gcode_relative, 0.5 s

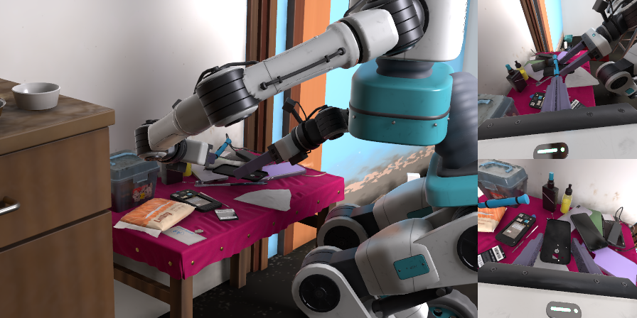R 406 -139 60, 80 -17 -58, -20 -98 0, 68. L 453 13 130, -15 -91 -40, -99 16 0, 1. Base. Camera -95 1618 706, 27 -91 -32, -96 -29 2

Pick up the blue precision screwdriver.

T1 G91 G1 X1.1 Y40.7 Z-24.3 A-0.1 B0.0 C-2.5 S57.6
T2 G91 G1 X-0.3 Y1.1 Z4.0 A-0.6 B0.2 C0.3 S0.0
